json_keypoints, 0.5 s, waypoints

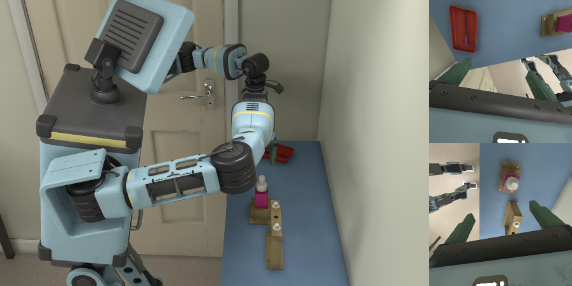R 437 45 1083, 0 0 -100, 97 24 0, 110. L 473 312 1085, 0 0 -100, -55 -83 0, 110. Base. Camera 278 -1108 1931, 3 83 -55, 100 -5 -3
{"right": {"points": [437.3, 45.3, 1202.6, 374.3, 29.8, 1082.5, 500.5, 61.1, 1082.6]}, "left": {"points": [473.2, 312.3, 1205.0, 437.3, 257.7, 1085.2, 509.1, 366.0, 1084.8]}, "base": [0.0, 0.0, 0.000]}

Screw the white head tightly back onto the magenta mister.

{"right": {"points": [436.1, 44.2, 1204.8, 372.7, 28.3, 1085.0, 498.9, 59.6, 1084.5]}, "left": {"points": [473.5, 312.9, 1204.9, 437.5, 258.2, 1085.1, 509.4, 366.5, 1084.7]}, "base": [0.1, 0.0, 0.000]}
